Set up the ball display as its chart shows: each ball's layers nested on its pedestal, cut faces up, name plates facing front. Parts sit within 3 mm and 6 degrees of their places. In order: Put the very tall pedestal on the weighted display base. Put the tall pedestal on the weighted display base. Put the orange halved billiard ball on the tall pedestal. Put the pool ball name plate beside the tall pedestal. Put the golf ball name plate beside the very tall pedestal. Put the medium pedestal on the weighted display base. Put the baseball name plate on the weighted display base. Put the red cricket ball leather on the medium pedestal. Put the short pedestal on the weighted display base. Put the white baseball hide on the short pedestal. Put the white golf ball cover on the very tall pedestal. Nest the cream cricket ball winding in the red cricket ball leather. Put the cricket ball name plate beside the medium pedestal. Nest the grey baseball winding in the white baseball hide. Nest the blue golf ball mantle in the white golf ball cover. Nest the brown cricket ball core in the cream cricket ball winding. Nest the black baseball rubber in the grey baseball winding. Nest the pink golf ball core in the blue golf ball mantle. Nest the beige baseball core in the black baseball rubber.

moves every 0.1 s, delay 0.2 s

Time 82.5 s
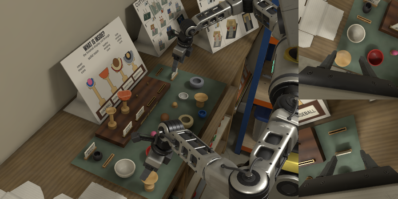C541 R531734584485598509549500587072e606657598 L495727428468594511534500594070e552662363

R486500486499496500500 L507500483500497500500 B500500483
R487500487499496500500 L506500484500497500500 B500500484
R487500488500497500500 L506501484500496500500 B500500486
R487500489501497500500 L506501485500496500500 B500500487
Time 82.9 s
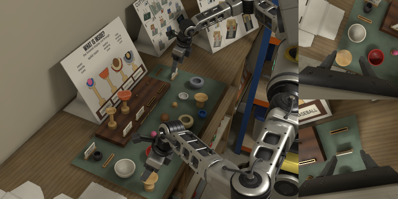C541 R531734583485599508548500588072e606658596 L496727427468594511533500594070e553663363

R489500490500497500500 L505500487500497500500 B500500488
R490500491500497500500 L504500488500498500500 B500500490
R491500492500498501500 L504500489500498500500 B500500492
R492500492500498501500 L504500491500498500500 B500500493
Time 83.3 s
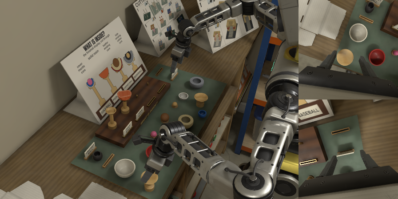C541 R530734583485599508547500588072e605658594 L496727426467594511532500595070e555663362

R494500494 L503500492500498500500 B500500494
R495500496500499500500 L502500494 B500500496
R495500496500499500500 L502500495500499500500
R496499496500499500500 L502500496
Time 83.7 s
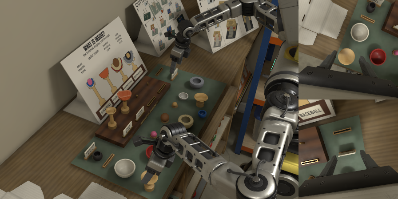C541 R529734582484598508547500588072e604659593 L496727425467594511531500595070e557663362

R497500497500499500500 L501500496500499500500
R498500498 L501500497
hold
L500500500
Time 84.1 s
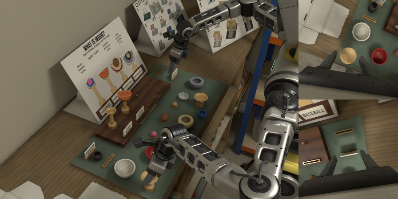C541 R527734580484598508546500589072e603659592 L497727423467594510530500595070e558664361

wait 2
L500507501
L499514502
L499516503
L499513502
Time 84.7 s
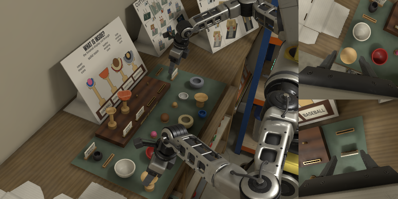C541 R527733580484598508546500589072e603659592 L497728423467594510530500595070e558664361

L500509501
L500505500
L500502500
hold
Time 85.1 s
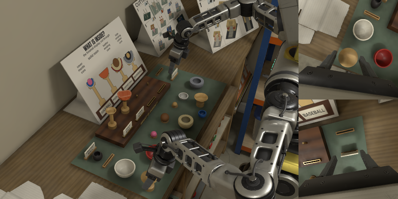C541 R527734580484598508546500589072e603659592 L497734424467594510530500595070e556664362

L500500500500500500480
hold
hold
hold
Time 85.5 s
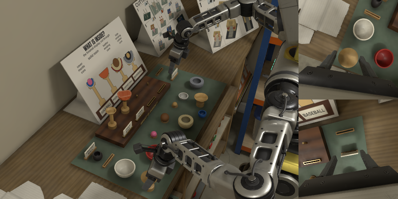C541 R527734580484598508546500589072e603659592 L497734424467594510530500595061e556664362

L500499500
L500493500500500500493
L500483501500500500504
L500468504
L499457509
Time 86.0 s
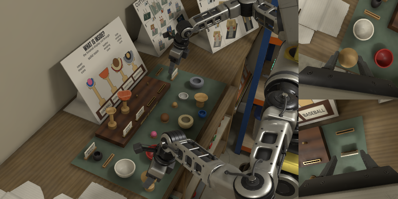C541 R527734580484598508546500589072e603659592 L497733424467594510530500595056e556663362

L497452518
L496454528
L495461538
L494469544
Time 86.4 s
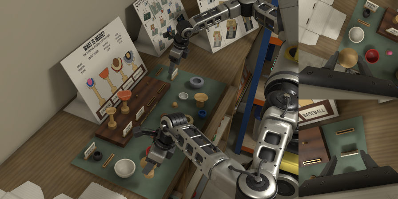C541 R527733580484598508546500589072e603659592 L496714430467594511530500595056e552662364

L493476549e458484535
L493480552
L493484553
L493489554
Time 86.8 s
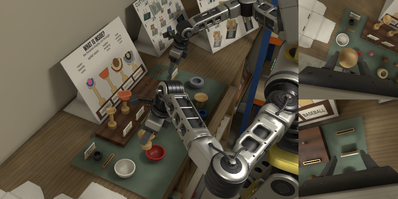C541 R527733580484598508546500589072e603659592 L494701449467594510530500595056e534656378

L493492555
L492494556
L492497556
L493499555
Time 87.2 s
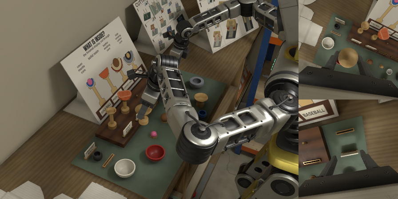C541 R527734580484598508546500589072e603659592 L491697470467594510530500595056e524652394

L493502555e488493552
L492504555
L492507555
L492511554
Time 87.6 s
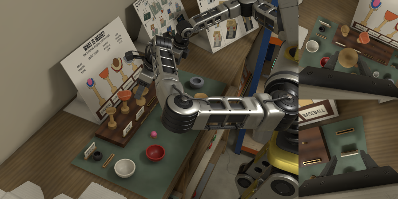C541 R527734580484598508546500589072e603659592 L488697497468594510530500595056e516649423

L492515553
L492520551
L493528546
L494535540
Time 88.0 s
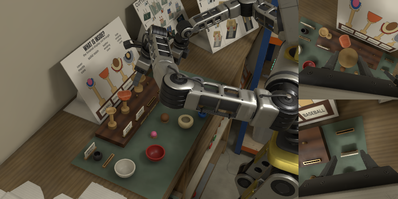C541 R527734580484598508546500589072e603659592 L486701517468594510530500595056e516651441

L495538527
L496538515e507517518
L497529506
L498517501
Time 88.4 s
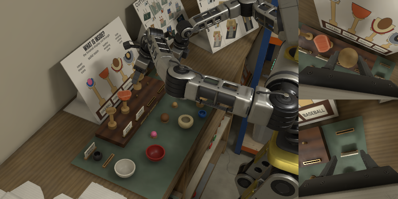C541 R527734580484598508546500589072e603659592 L485714534468594510530500595056e521659459

L499508500500500500500
L499504499
hold
hold
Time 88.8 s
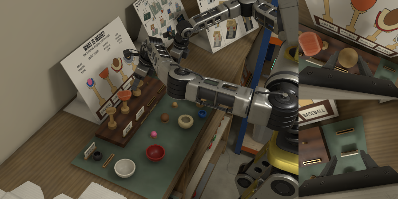C541 R527734580484598508546500589072e603659592 L484723536467594510530500595056e522663461

L500500500
hold
R500501500
R501506500 L500502500
R502512500500501500500 L501505500
R502514501 L501507500
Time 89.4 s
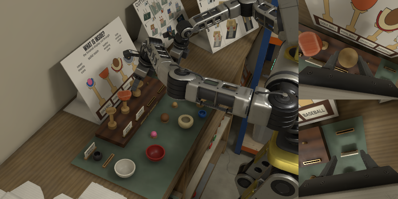C541 R527734580484598508546500589072e603659592 L484723536467594510530500595056e522664461

R502513501 L500507500
R501510500 L500507500
R500508500 L500507500
R500506500 L500505500
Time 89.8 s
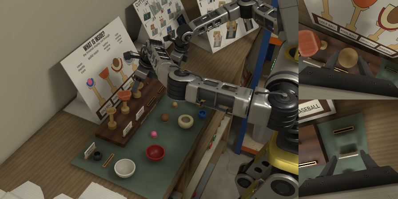C541 R528739580484598508546500589072e603662592 L484726536467594510530500595056e522665462

R500504500 L500503500
L500502500
hold
R500500500500500500481 L500501500500500500510
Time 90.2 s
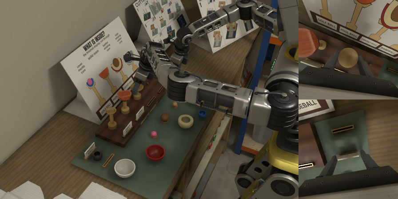C541 R528742580484598508546500589072e603663592 L484728536467594510530500595056e522666462

L500501500500500500507
hold
hold
R500499500 L500498500
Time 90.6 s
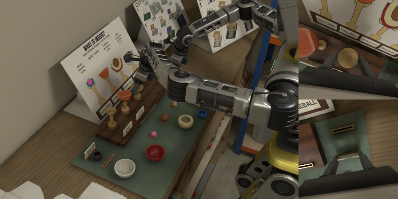C541 R528742580484598508546500589059e602663592 L484728536467594510530500595063e522666462

R500494500500500500493 L500492500
R499487498 L500485500
R495479491 L500477498
R491475481 L501471493500500500521
R485479469 L505468480500501499500
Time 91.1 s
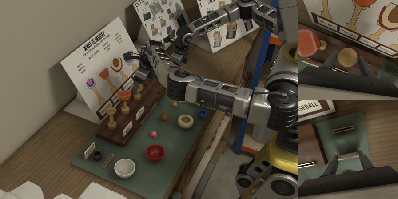C541 R528738580484598508546500589059e602661592 L484724536467594510530500595063e522663461

R480486461 L509470465499502498500
R477492456 L512478453499502498500e487483449
R478496457 L513486448499503499500e490487444
R481501462 L514493446499503498500e494494443
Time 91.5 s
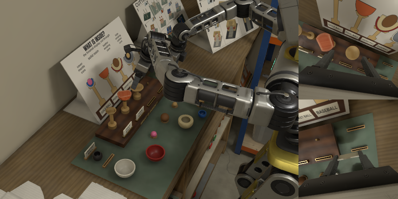C541 R520730566485598508546500589059e593658585 L486711525468594510532500595084e517656445

R485504469 L514497446499503498500e499496443
R490505480 L515500445499504498500
R495505490 L515503445499504497500
R498503496 L515506446499503497500
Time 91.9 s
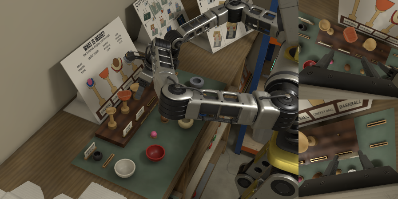C541 R513730552485598508546500589059e585659577 L491708505470595511536500593084e515654427

R499502498 L514511447499503498500
L514516447498504498500
L514521449498504497500
L512528453499503498500
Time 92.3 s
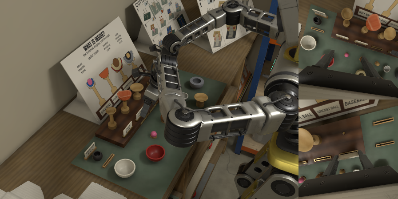C541 R512732549484598508546500589059e583660575 L497710482473595512541500591084e519656404

L510534460499502498500
L508538471499502499500e516509478
L505537483
L502528493500501499500
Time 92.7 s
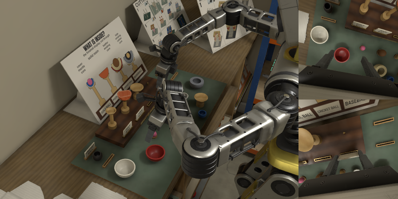C541 R512732549484598508546500589059e583660575 L502722462476596512545500589084e529661385

R500501500 L501518497500500499500
L500508500
hold
hold
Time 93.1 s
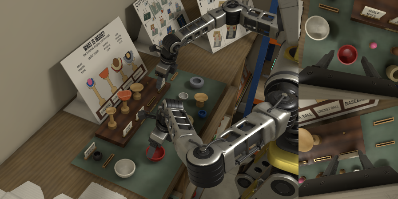C541 R512732549484598508546500589059e583660575 L503734457477597512546500589084e531664382

L500500500
R500500500501499499500
R500501500504499498500 L499504500
R499502500507500496500 L499508500
R499503500506500497500 L499509500
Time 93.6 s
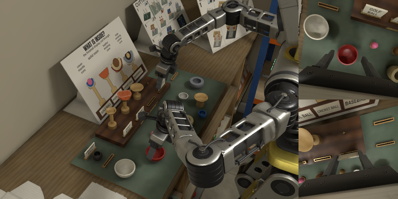C541 R512732549485599509546499589059e582660574 L503735457477597512546500589084e531665382

R500503500 L500508499
R500503500 L500507500
R499503498 L500506500
R499504499498500501500 L500505500
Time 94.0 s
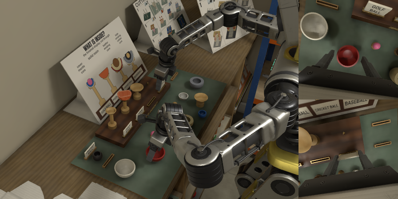C541 R511733549489598515545491589059e580660571 L503738457477597512546500589084e530665383

R500504499496500502500 L500504500
R500504500494500503500 L500503500
R500504500494500503500 L500502500
R500503500
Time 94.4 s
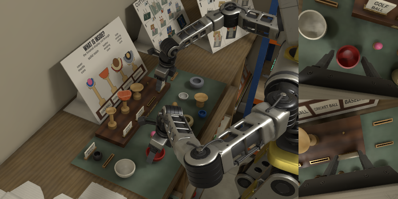C541 R511735549487598513546494589059e581661572 L503740457477597512546500589084e530666383

hold
hold
R500500499500500500510 L500500500500500500481
R500500499500500500507
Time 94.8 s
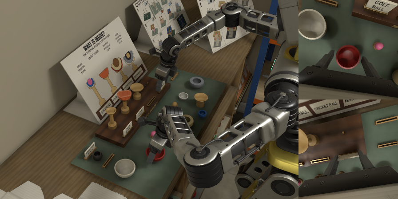C541 R512736549485599508546500589059e583662575 L503741457477597512546500589084e530666383

hold
R500500501
R500496501 L500496500500500500493
R500490501 L500489500500500500504
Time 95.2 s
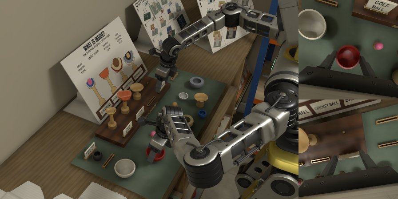C541 R511736549485599508546500589069e582662575 L503741457477597512546500589070e530666383

R502485499 L500477502
R505484497 L499464505
R515486494500500501500e507487508 L496456512
R529491488e514484514 L495454521
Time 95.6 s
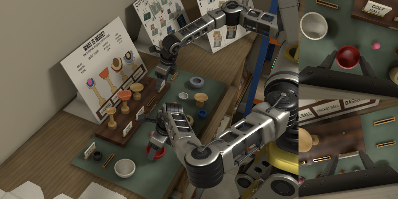C541 R512732549485598508546500589066e583660575 L503736458477597512546500589070e530665383

R541495483501500502505 L493458531
R547498480502500503500 L490465539e478484536
R549500478502500503500 L488473545e478483541
R550502478501500502500 L487479548
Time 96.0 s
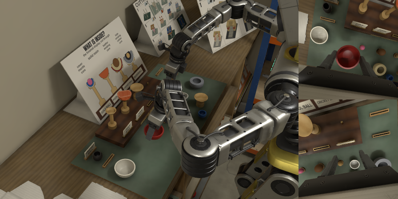C541 R523728544482598509546500589071e588654580 L501717466477597512546500589070e526660389

R547504480501500502500 L487485550
R541505483501500502500 L487488551
R531507486 L487492552
R519508491 L487496552
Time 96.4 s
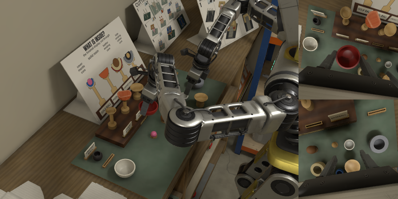C541 R543728535478597511546500589071e594651585 L496707486478597512546500589070e518654409

R509507496 L486500553
L486503553
L486507552
L486513550e510507556
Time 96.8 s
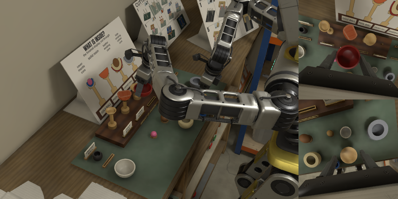C541 R553731530477597512546500589071e594653585 L491705509478597511546500589070e515653432

L488519544e513510549
L491525533e512514540
L493525520
L496520509
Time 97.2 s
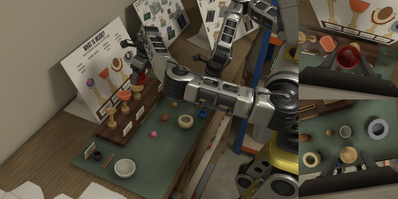C541 R553731530477597512546500589071e594653585 L486710530478597511546500589070e520656455

L498513502
L499506500
hold
hold
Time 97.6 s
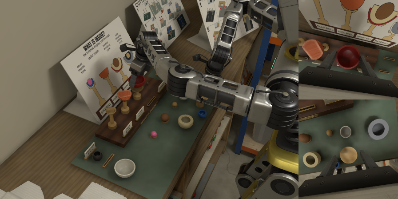C541 R553731530477597512546500589071e594652585 L484718536477597512546500589070e522661462

hold
R500507500 L500502499
R500513499 L500504499
R500514499 L499505500
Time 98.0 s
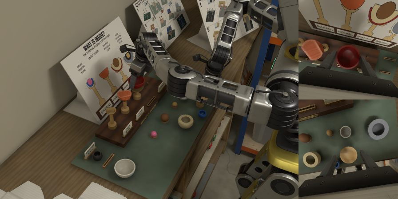C541 R553731530477597512546500589071e594652585 L484719536477597512546500589070e522661462

R500511500 L499505500
R500508500 L500504500
R500505500 L500503500
R500503500 L500501500
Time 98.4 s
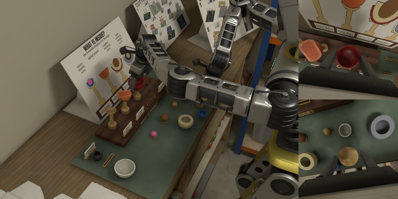C541 R553737530477597512546500589071e593656585 L484721536477597512546500589070e522662462

hold
hold
R500500500500500500480 L500500500500500500510
L500500500500500500508
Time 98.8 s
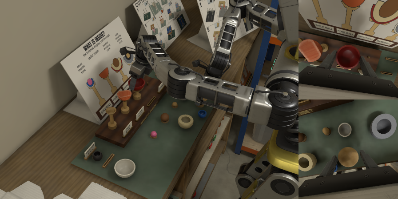C541 R553738530477597512546500589071e593657584 L484721536477597512546500589070e522663462

hold
hold
R500499500500500500493 L500499500
R500494500500500500504 L500494500
R499486500 L500487499
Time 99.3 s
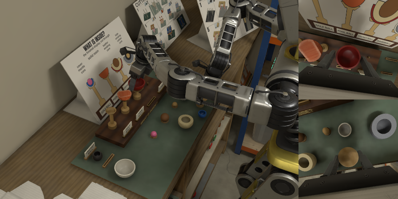C541 R553738530477597512546500589057e593657584 L484721536477597512546500589078e522663462

R495476502 L500481495
R488469505e505479500 L499480488500500501508
R476469511 L498485472501500502500e487488467
R465473516 L497490457501500503500e485487449
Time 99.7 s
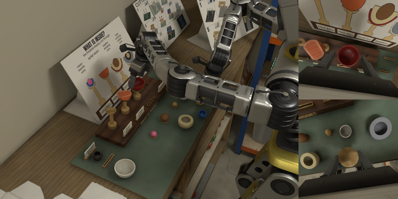C541 R552732530477597511546500589057e594654585 L484716535477597512546500589078e522660461

R458480519 L496494448502500503500
R455487520 L496497446502500504500
R453492521 L495498446502500505500
R453496521 L496500445502500505500
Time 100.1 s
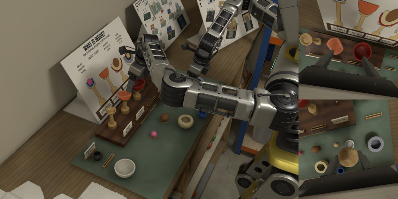C541 R536720538478597511546500589057e594648584 L482711516472595514546500589086e515656435

R454499522 L496502445503500505500
R453501522 L496503446503500505500
R454504521 L496504447502500505500
R455508520 L496505447502500505500e520502449
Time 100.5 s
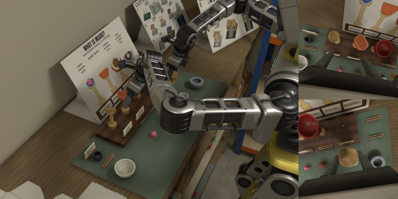C541 R519718546478597511546500589057e589650580 L480711496465592518546500589086e516656415

R462513517 L496507446503500505500
R471516513 L496508446503500505500
R483514508 L496511447502500505500
R492511504 L496515449502500505500
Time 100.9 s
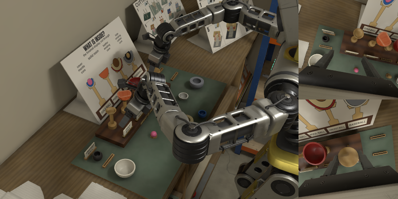C541 R500722555478597511546500589057e580657571 L478713473458588522546500589086e524658392

R498507501 L497520451502500505500
R499504500 L497525455502500504500
L497530467502500503500
L498532479
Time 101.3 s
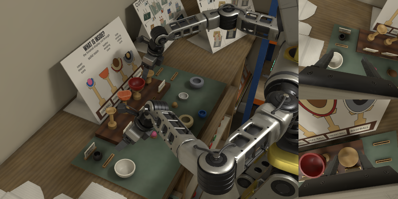C541 R496726557477597511546500589057e577661567 L476719451452584525546500589086e538663374

L499526490
L500517496
L500508500
hold
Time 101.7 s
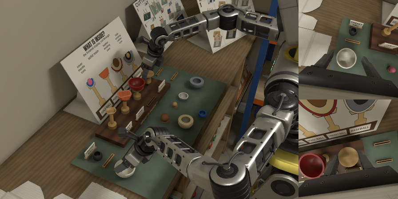C541 R495727557477597512546500589057e577661567 L475731440449582527546500589086e544665370

hold
hold
R501503500 L500505500
R501506501 L500510500500500501500
R501508501 L500512500
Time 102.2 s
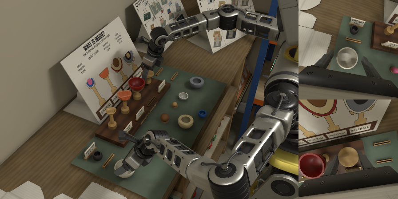C541 R496727557477597512546500589057e577661567 L475734440449582527546500589086e543665370

R500508501 L500510500
R500507500 L499508500
R500507499500500501500 L499506500
R500505500 L500505500
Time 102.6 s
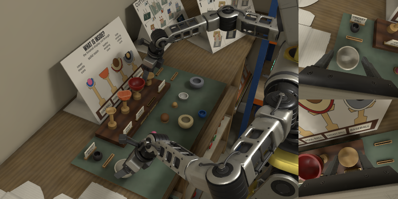C541 R496730558477597512546500589057e577662567 L475738440449582527546500589086e542666371

R500504500
L500502500
hold
hold
